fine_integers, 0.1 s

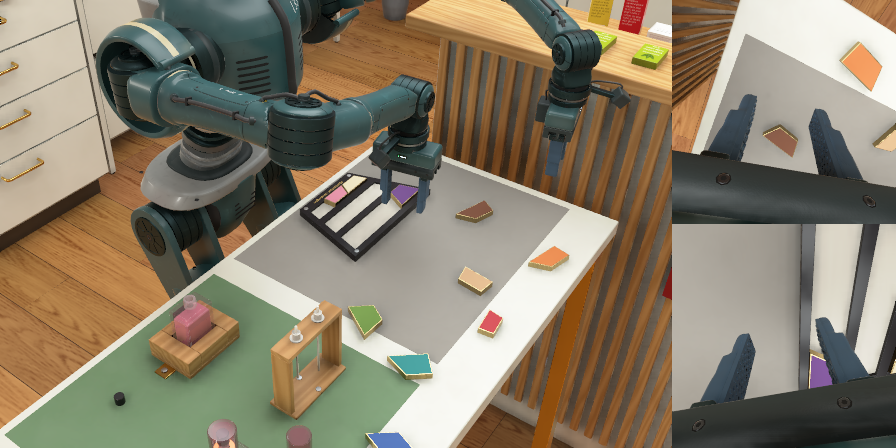R 361 52 71, 0 0 -100, -99 -17 0, 55. L 563 227 137, 1 0 -100, 20 -98 0, 48. Base. Camera 917 -964 911, -45 65 -61, 82 57 0
36126,5186,7120,23983,-20212,-18,5514,56257,22696,13740,31237,3171,121,4814,0,0,0

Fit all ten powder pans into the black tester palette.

39374,-713,7120,25266,-18440,-47,5513,56188,21918,13440,31250,3034,121,4814,-1,-1,0
